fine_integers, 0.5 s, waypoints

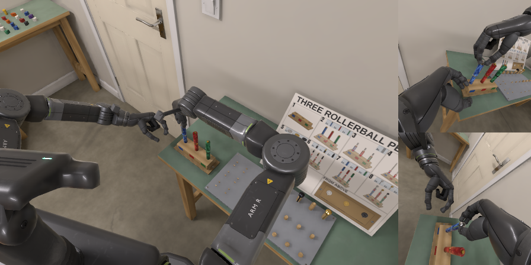R 565 6 147, 0 0 -100, 76 64 0, 11, tips 15 35 125, 23 60 126, 6 61 126, -10 40 64, -21 39 57. L 535 91 81, -34 -75 -57, -91 42 -1, 29, tips 15 -25 125, 24 -69 126, 6 -69 126, -10 -40 66, -21 -39 59. Base. Camera 17 -259 868, 57 21 -79, 29 -96 -5
56526,565,14749,-13241,-28481,36,1096,1514,3459,12477,2347,6021,12559,630,6089,12602,-993,4004,6351,-2145,3934,5715,53531,9128,8141,12126,-19030,6424,2947,1451,-2470,12472,2369,-6925,12571,626,-6909,12570,-1001,-4049,6577,-2120,-3905,5948,0,0,0

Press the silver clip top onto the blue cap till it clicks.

56512,555,15125,-13242,-28477,43,0,1589,4212,12267,2282,5661,12470,616,5624,12448,-985,4102,5918,-2099,4091,5330,53542,9119,8134,12137,-19045,6412,2999,1467,-2474,12473,2334,-6888,12567,624,-6904,12571,-1012,-4088,6562,-2135,-3950,5914,-6,-8,-1
